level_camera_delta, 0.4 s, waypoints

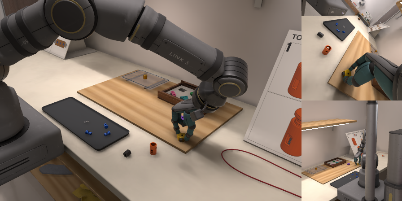R 83 381 540, 0 100 0, -61 0 79, 10, tips 13 22 104, 13 52 105, 6 37 61. Base. Camera 1165, 0 47 88, 100 -1 0

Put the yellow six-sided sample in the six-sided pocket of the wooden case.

R500487500500500500490t501515496i502487496m500500496 B500500500
